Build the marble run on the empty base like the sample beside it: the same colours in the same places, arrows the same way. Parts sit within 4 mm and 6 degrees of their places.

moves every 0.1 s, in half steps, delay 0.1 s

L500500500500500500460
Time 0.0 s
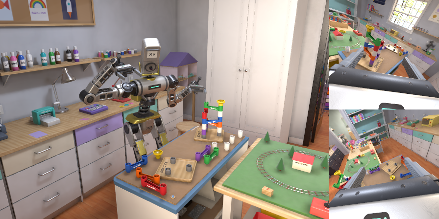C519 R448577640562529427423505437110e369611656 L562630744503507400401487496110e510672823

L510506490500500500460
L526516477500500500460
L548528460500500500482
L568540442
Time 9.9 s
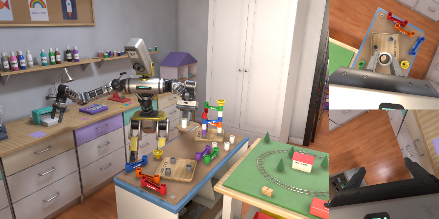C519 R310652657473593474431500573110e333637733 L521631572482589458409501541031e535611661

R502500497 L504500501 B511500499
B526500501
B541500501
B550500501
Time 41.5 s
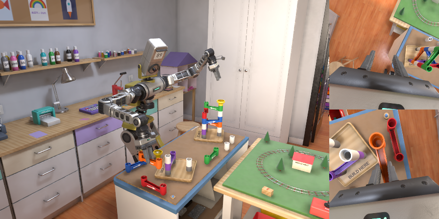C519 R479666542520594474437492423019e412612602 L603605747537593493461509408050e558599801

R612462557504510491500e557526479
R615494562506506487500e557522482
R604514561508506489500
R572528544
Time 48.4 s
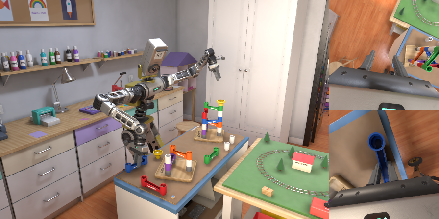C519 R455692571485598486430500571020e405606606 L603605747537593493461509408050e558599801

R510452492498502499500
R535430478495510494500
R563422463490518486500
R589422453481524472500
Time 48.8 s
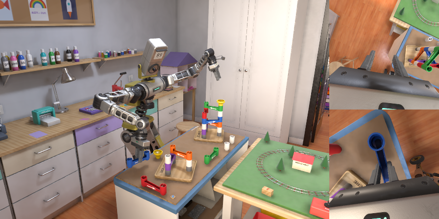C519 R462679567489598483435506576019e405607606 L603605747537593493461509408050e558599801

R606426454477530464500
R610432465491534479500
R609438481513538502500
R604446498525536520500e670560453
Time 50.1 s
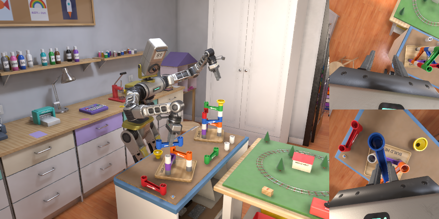C519 R502656562480598494472500596019e450619596 L603605747537593493461509408050e558599801

hold
R518502488
R539508476
R555518468
R557526467
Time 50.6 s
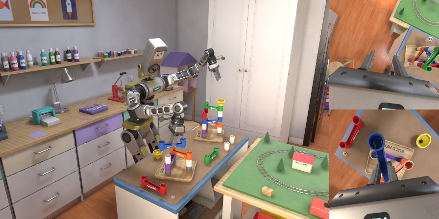C519 R509658557480598495472500596019e460618597 L603605747537593493461509408050e558599801

R538530478
R514530490
R500526497
R498518499
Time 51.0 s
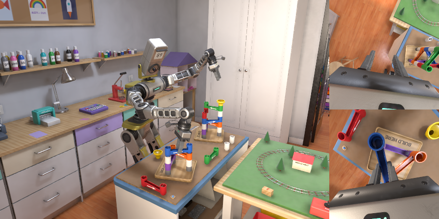C519 R514664555480598494472500596019e466619599 L603605747537593493461509408050e558599801

hold
hold
hold
R500502500502500501519
hold
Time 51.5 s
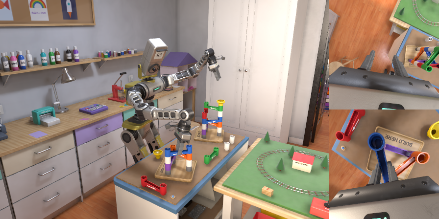C519 R514665555480598494472500596024e467619599 L603605747537593493461509408050e558599801

R502500501500500500500
hold
hold
hold
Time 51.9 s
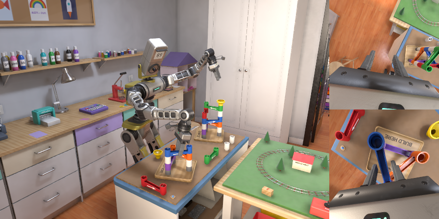C519 R514665555480598494472500596038e467619600 L603605747537593493461509408050e558599801

R500478500
R502454501500498500500
R518436513499486494500
R536434525496470488500
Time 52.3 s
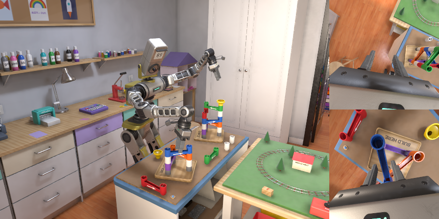C519 R515657556482598494468500595038e467616599 L603605747537593493461509408050e558599801

R557454538491452479500
R571480545484440471516
R573500549482434470500
R571508552481432475500
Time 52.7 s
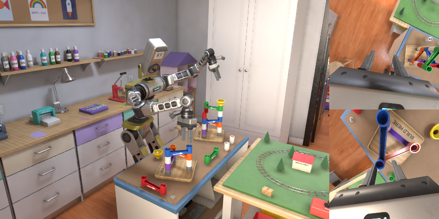C519 R529651565505598480435518574054e461618598 L603605747537593493461509408050e558599801

R568516556485430487500
R565524558486428502500
R560534557487428515500
R556542556487430522500
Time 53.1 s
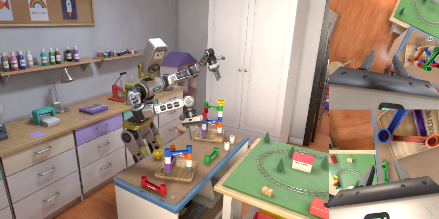C519 R541654575518595477410526535054e461620598 L603605747537593493461509408050e558599801

R549556549482434522500
R542568542480438515500
R526566526483452507500
R514552512488470504500
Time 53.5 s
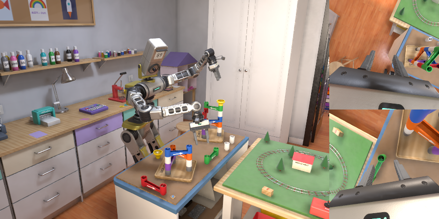C519 R551667585517595472402514487054e470623601 L603605747537593493461509408050e558599801

R505528503494486501500
R502510501
hold
hold
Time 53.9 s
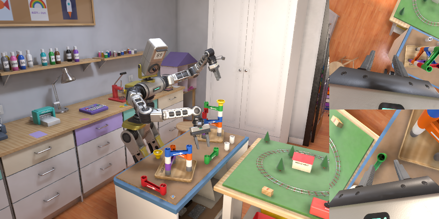C519 R552672586519594470403512477054e470626602 L603605747537593493461509408050e558599801

B500500501
R500500500 B500500511
B500500529
R502500504 L500500503 B500500545
B500500553
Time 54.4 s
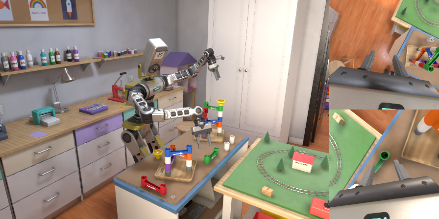C519 R559672591521594472405512472054e479626603 L601605755537593495466509406050e552599809

L500500503 B500500549
B500500536
L498500499 B500500517
R498500496 L499500494
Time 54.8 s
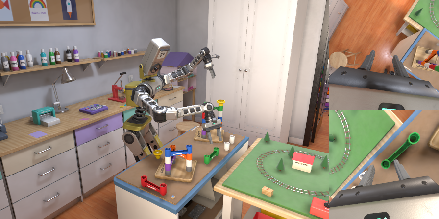C519 R575672605524594474409512461054e491626606 L597605773538593499477509403050e543599818

L501500496
hold
hold
hold
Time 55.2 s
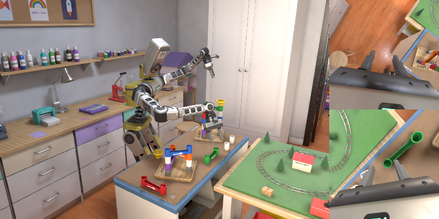C519 R575672605524594474409512461054e491626606 L596605773538593500478509403050e543599818

hold
R515504518502486501500
R529506535500472503500
R542510552500452503500
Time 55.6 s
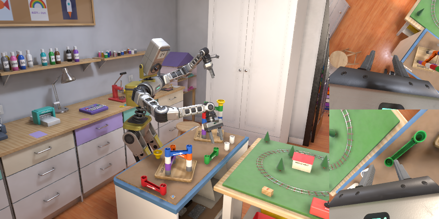C519 R578673609525594477413512452054e494627607 L596605773538593500478509403050e543599818

R549512559500438503500
R549512562498430503500
R546510559492428501500
R541510556487428501500
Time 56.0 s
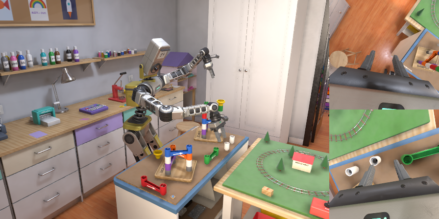C519 R587675620531594488440509420054e499627611 L596605773538593500478509403050e543599818

R540510555486430502500
R540510555490430498500
R541510560495428494500
R541510563499430487500
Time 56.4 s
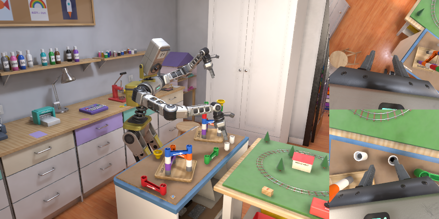C519 R596677632535593497488502401054e505628617 L596605773538593500478509403050e543599818

R543508567502434484500
R536508557500448486500
R526506543500466490500
R514504525499484494500
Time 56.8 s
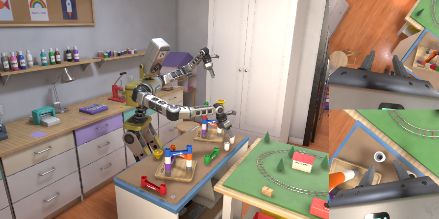C519 R604679645542590514530501405054e510630623 L596605773538593500478509403050e543599818

R508500510500494497500
R502500501
hold
hold
hold
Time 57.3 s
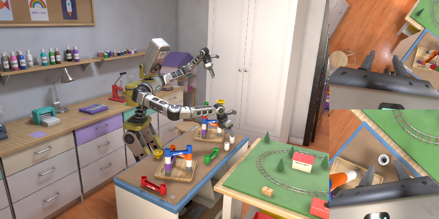C519 R605679647543589516535500406054e511630625 L596605773538593500478509403050e543599818

hold
R509520504
R519542508
R524552512
R523546509
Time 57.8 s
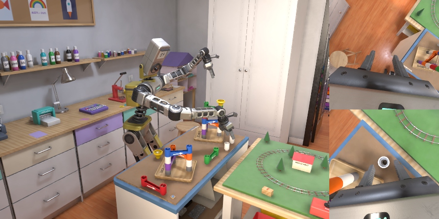C519 R608685648542589516535500406054e513632628 L596605773538593500478509403050e543599819

R517530504
R508516503
hold
hold
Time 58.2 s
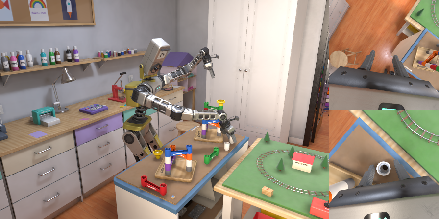C519 R611691649542589516535500406054e516634634 L596605773538593500478509403050e543599818

R500500500500500500470
hold
hold
hold
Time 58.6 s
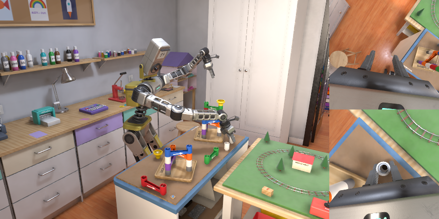C519 R611691649542589516535500406031e516634634 L596605773538593500478509403050e543599819

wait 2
R496478495500500500490
R488456486500502500500
R465444463498510503500
R438446439498520506500
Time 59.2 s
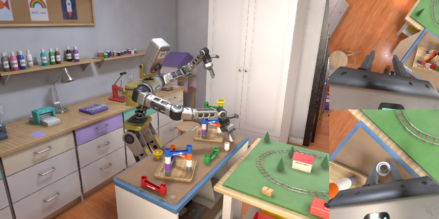C519 R609685647543589515534500406031e515632631 L596605773538593500478509403050e543599818

R418452422496528509500
R405460416492534511500
R401466415489540512500
R396468415490546510500
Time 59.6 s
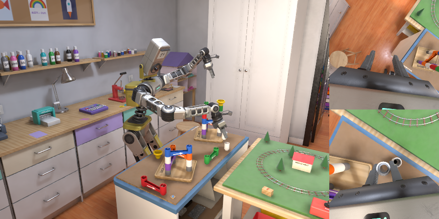C519 R589674629538592499509496400031e498627610 L596605773538593500478509403050e543599819

R394470418494548508500
R390470423498548506500
R390470427503546502500
R389470432507546497500
